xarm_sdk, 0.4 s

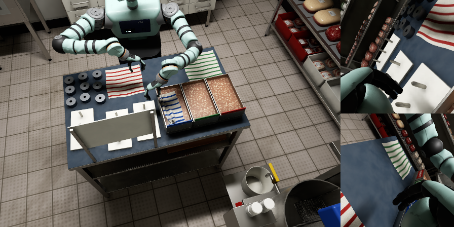R 459 -10 978, 22 4 -97, -13 99 1, 46, tips 12 10 104, 18 69 106, 3 69 105. L 650 70 972, 22 4 -98, -14 99 1, 36, tips 12 -15 104, 18 -64 105, 3 -64 105. Base. Camera 1399 67 2075, -50 6 -87, 12 99 0
right.set_servo_cartesian([459.4, -10.1, 978.1, 179.6, 13.1, -172.7])
right.set_gripper_position(489)
right.move_thumb(12.2, 9.9, 104.4)
right.move_index(18.1, 68.7, 105.7)
right.move_middle(3.2, 69.1, 105.5)
left.set_servo_cartesian([650.0, 69.5, 972.1, 179.6, 12.8, -172.1])
left.set_gripper_position(383)
left.move_thumb(12.4, -15.1, 104.2)
left.move_index(17.9, -63.9, 105.1)
left.move_middle(3.3, -64.1, 105.3)
base.move(0.0, 0.0, 0.0)

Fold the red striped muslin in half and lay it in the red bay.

right.set_servo_cartesian([414.8, -52.1, 959.9, 179.8, 6.5, -172.3])
right.set_gripper_position(537)
right.move_thumb(13.2, 8.5, 104.4)
right.move_index(18.1, 70.6, 105.7)
right.move_middle(3.2, 70.9, 105.5)
left.set_servo_cartesian([593.1, 1.6, 960.9, 179.5, 6.2, -172.4])
left.set_gripper_position(484)
left.move_thumb(12.3, -11.6, 104.2)
left.move_index(18.0, -68.4, 105.1)
left.move_middle(3.3, -68.7, 105.3)
